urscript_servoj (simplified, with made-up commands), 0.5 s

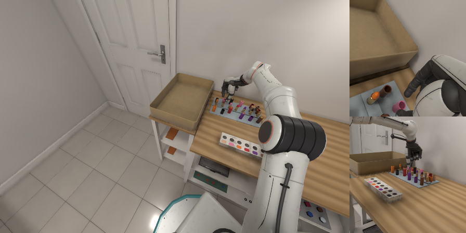R joints -28 45 55 7 57 -52, 728 444 59, -1 -1 -100, 57 82 -1, 16, tips 21 41 177, 22 94 178, 9 61 105, -14 57 94, -30 56 85. Torso joints 347. Base. Camera -3 214 611, 46 47 -75, 72 -70 0
servoj([-0.4857, 0.7933, 0.9582, 0.1153, 0.9902, -0.9161])
rq_move(226)
set_thumb([0.021, 0.041, 0.177])
set_index([0.022, 0.094, 0.178])
set_middle([0.009, 0.061, 0.105])
set_ring([-0.014, 0.057, 0.094])
set_little([-0.030, 0.056, 0.085])
set_torso([0.347])
set_base([0.000, 0.000, 0.0000])

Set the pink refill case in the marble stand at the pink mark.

servoj([-0.4855, 0.7960, 0.9885, 0.1388, 0.9514, -0.9216])
rq_move(248)
set_thumb([0.022, 0.049, 0.177])
set_index([0.022, 0.084, 0.178])
set_ring([-0.014, 0.057, 0.093])
set_base([0.000, 0.000, -0.0001])
